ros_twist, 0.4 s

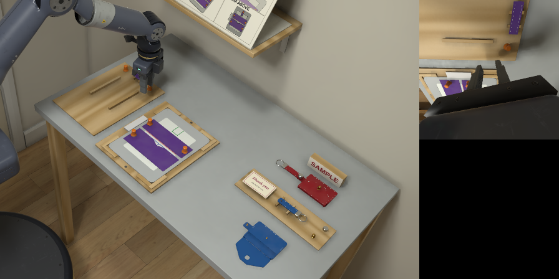R 609 -110 66, 0 0 -100, 95 32 0, 30. Base. Camera -298 -1020 1212, 56 40 -73, 67 -73 13

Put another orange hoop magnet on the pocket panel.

twist: {linear: {x: 0.100, y: 0.065, z: -0.031}, angular: {x: 0.00, y: 0.00, z: 0.09}}
gripper: {position: 0.030}
cmd_vel: {linear: {x: 0.000, y: 0.000}, angular: {z: 0.000}}
